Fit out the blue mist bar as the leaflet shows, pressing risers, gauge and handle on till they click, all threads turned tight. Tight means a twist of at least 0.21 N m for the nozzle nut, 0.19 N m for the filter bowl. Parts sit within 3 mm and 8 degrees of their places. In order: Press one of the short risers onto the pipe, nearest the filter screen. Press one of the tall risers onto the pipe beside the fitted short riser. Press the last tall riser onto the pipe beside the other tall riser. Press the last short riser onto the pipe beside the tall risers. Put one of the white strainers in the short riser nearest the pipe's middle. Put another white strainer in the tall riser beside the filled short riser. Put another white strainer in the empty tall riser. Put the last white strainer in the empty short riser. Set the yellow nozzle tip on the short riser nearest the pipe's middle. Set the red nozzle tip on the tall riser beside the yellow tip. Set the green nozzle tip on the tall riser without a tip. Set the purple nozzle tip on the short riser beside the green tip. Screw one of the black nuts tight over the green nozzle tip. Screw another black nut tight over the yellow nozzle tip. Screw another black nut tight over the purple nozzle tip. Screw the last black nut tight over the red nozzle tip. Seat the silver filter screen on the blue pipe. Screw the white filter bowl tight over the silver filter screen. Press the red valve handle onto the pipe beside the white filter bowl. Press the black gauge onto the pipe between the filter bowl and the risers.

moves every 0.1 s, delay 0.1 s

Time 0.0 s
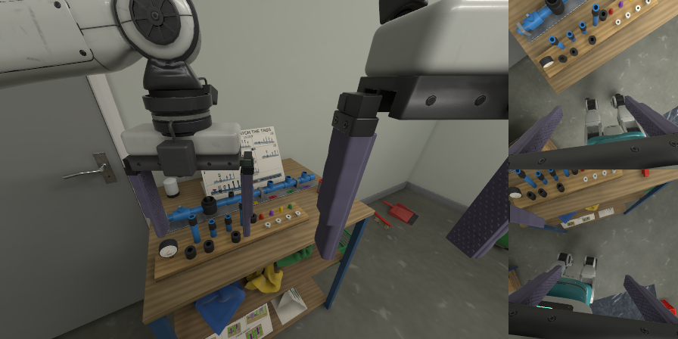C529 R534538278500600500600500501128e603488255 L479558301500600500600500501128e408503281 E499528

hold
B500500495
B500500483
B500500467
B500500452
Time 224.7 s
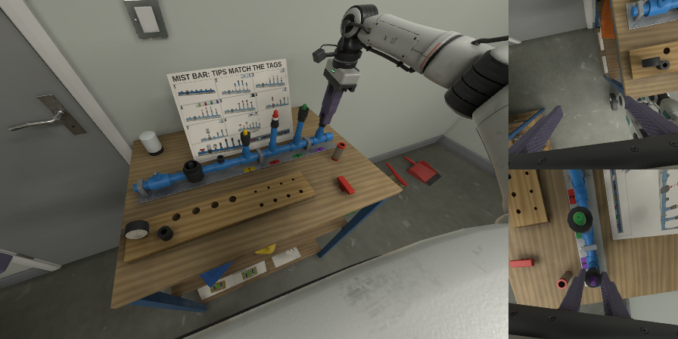C549 R563587385500600500496500600030e590528315 L388573260500600500595500531128e367531193 E482549

hold
R500500500500502500516
hold
hold
hold
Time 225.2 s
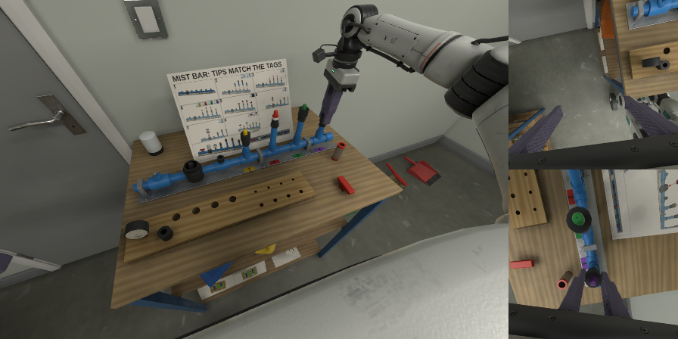C549 R563587385500600500497500600046e590528315 L388573260500600500595500531128e367531193 E482549

hold
hold
R500495500
R500486500
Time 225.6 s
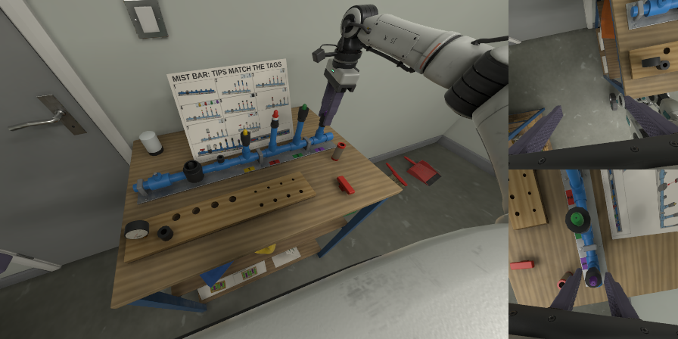C549 R563585385500600500498500600046e590527315 L388573260500600500595500531128e367531192 E482549

R499478498500498500500
R497473494500493500500
R492476485500486500500
R486484473500480500500
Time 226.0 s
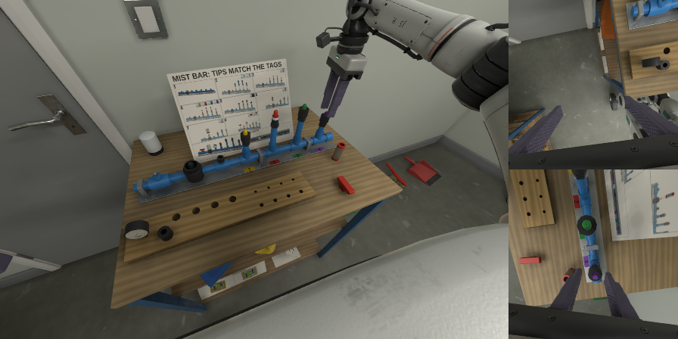C549 R561576381500600500486500599046e591523314 L388573260500600500595500531128e368531192 E482549

R481492462500475500500
R477497456499471500500
R474501454499468500500
R471504454499468500500
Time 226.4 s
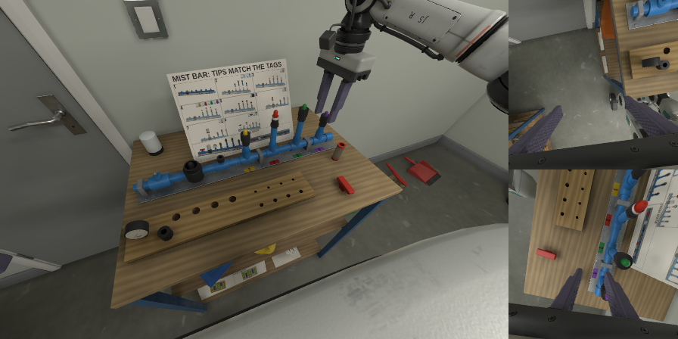C549 R551574363500600501446499584046e600524309 L388573260500600500595500531128e367531193 E482549

R469506455499468500500
R468507456498468501500
R466508457498468500500
R464509459499468500500
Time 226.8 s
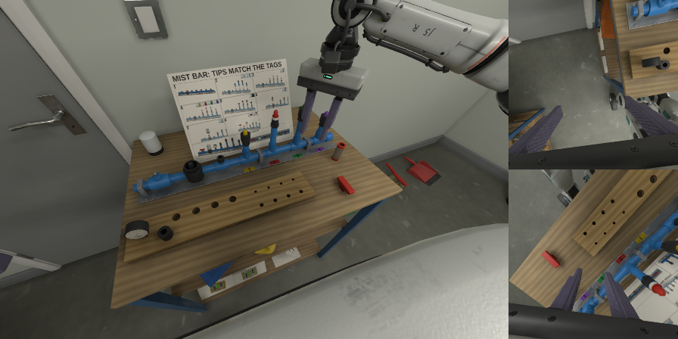C549 R537576344501600501412500548046e601525309 L388573260500600500595500531128e367531193 E482549

R463510461499468501500
R462511462499469501500
R461511464499469500500
R459511465499468500500
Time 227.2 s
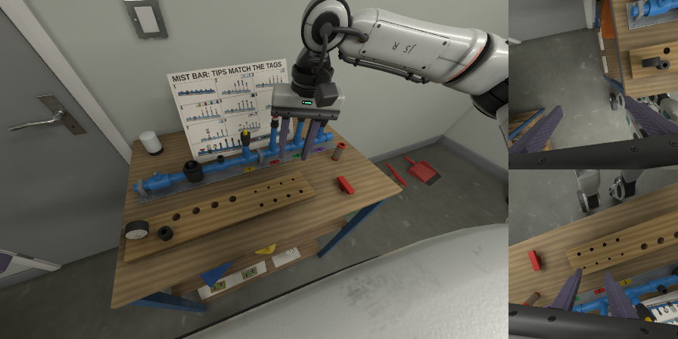C549 R518582325501600501400501495046e593526314 L388573260500600500595500531128e367531193 E482549

R458511467499468500500
R458511469499469501500
R456511471499469501500e458500512
R455511473500469500500
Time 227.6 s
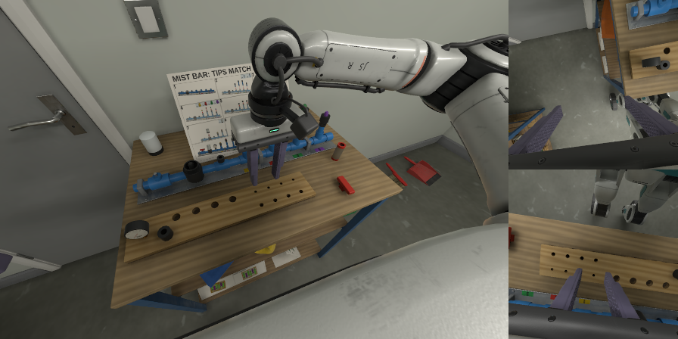C549 R498587311501600500415501448046e575527320 L388573260500600500595500531128e367531193 E482549

R454511475500469501500
R453512477499469501500
R452512479499469501500
R451512480500469501500
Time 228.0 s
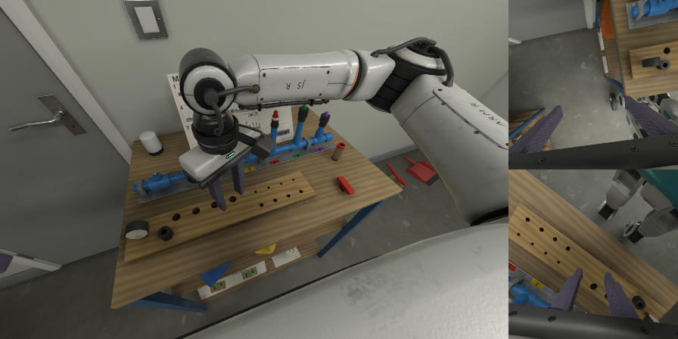C549 R477592301501600500449500414046e552529322 L388573260500600500595500531128e367531192 E482549

R451512482500468501500
R451513484500468501500
R450514486500469501500
R449515488500469501500
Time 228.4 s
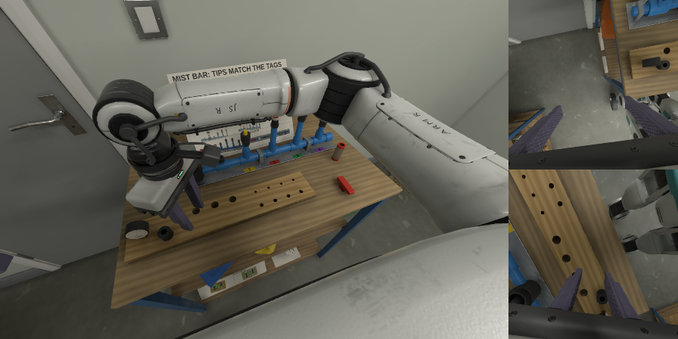C549 R458597294501600499490500400046e529532317 L388573260500600500595500531128e367531193 E482549

R456515490500472501500
R468516494501479501500
R480512498501487502500
R492505500
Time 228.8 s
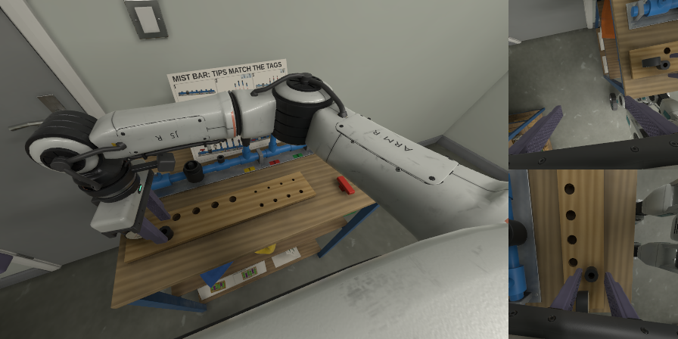C549 R443603291501600500524500403046e515536309 L388573260500600500595500531128e368531193 E482549

R499501501500499501500
hold
R500500501
R500505501
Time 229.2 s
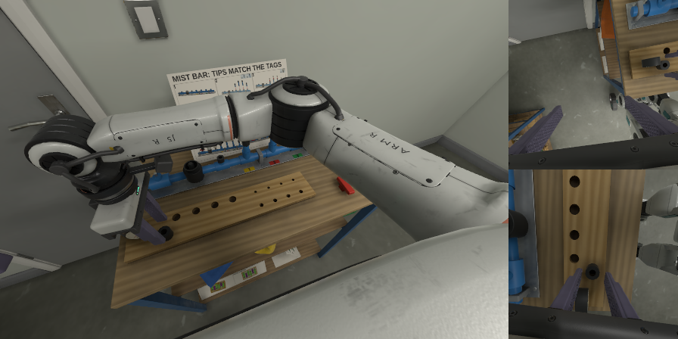C549 R442604291500600500525500403046e515536310 L388573260500600500595500531128e367531192 E482549

R500513502500502500500
R500518503
R500519501
R500514500
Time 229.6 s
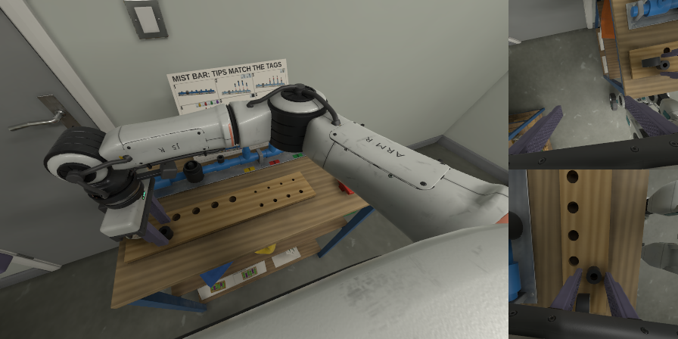C549 R442611292500600500523500403046e515540309 L388573260500600500595500531128e368531192 E482549

R500506500
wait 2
R500500500500500500460
R500500500500500500460
R500500500500500500460
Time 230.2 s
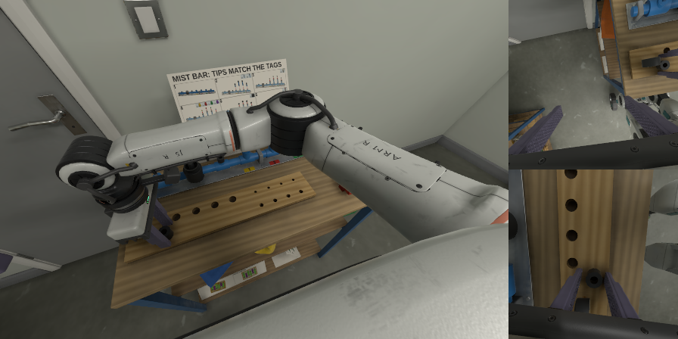C549 R442612292500600500523500403046e515540309 L388573260500600500595500531128e367531192 E482549

hold
R500500500500500500460
hold
R502494502
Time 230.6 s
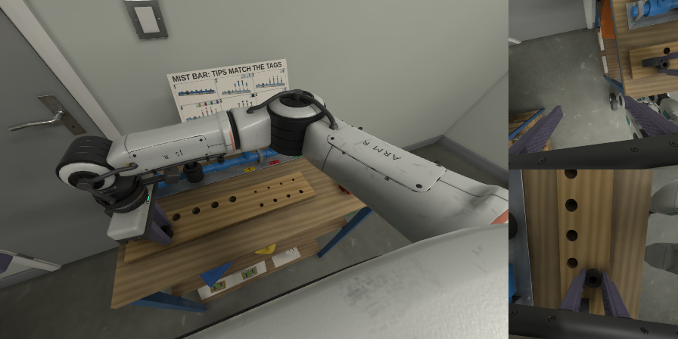C549 R442612292500600500523500403030e515540309 L388573260500600500595500531128e367531192 E482549

R504483504
R511474512
R522470522
R529470530
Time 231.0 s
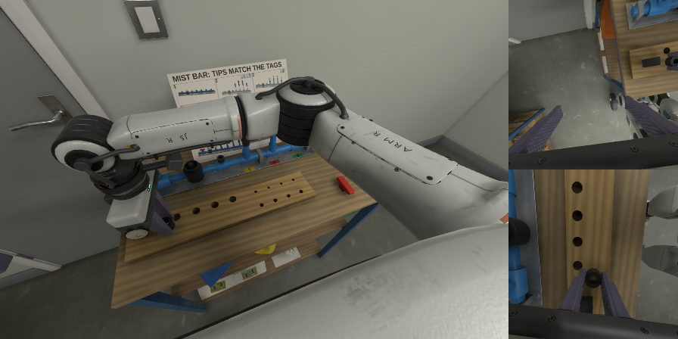C549 R448602297499600500523500403030e522535313 L388573260500600500595500531128e368532193 E482549

R532473533
R533475534
R535477535
R535478535
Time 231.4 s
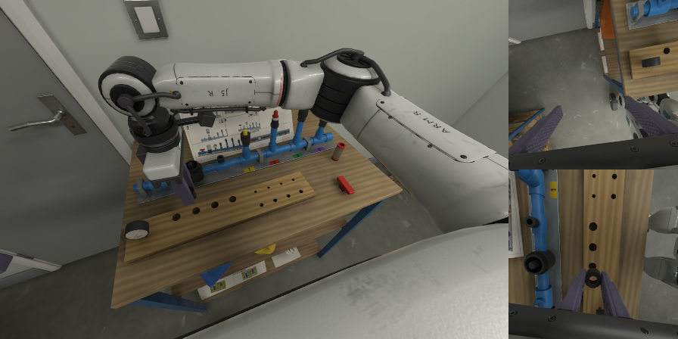C549 R465589315499600500523500403030e538530319 L388573260500600500595500531128e368531192 E482549

R534478536
R534478536
R535478536
R535478536
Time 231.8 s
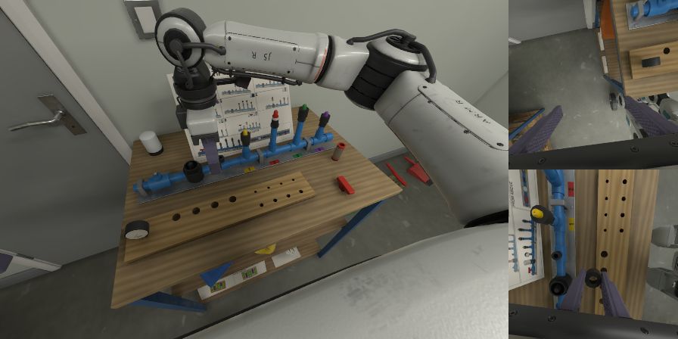C549 R480579331499600500523500403030e552526322 L388573260500600500595500531128e368531192 E482549

R535479535
R534479535
R534479536e522485496
R535479536e519481495
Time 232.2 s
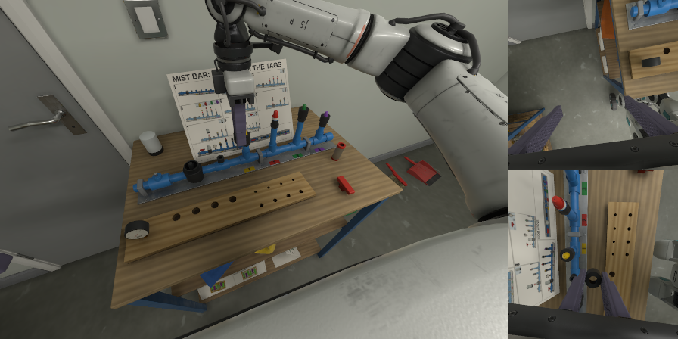C549 R496570347500600499523500403030e563521321 L388573260500600500595500531128e368532192 E482549

R535479536e516486495
R536482537
R536486537
R531494532
